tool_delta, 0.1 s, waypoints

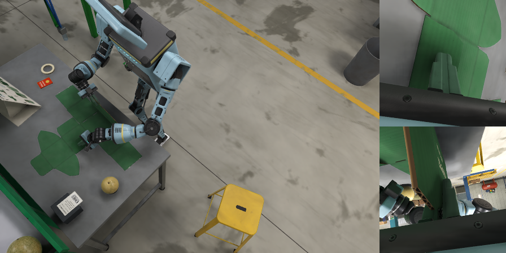R -459 1526 945, 58 60 -55, 69 0 73, 3. L -546 1619 698, -73 68 0, -58 -62 53, 0. Base. Camera 1647, 8 88 47, 100 -9 0

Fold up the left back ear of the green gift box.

R500501502498502499497 L500501500500500500500 B500500500
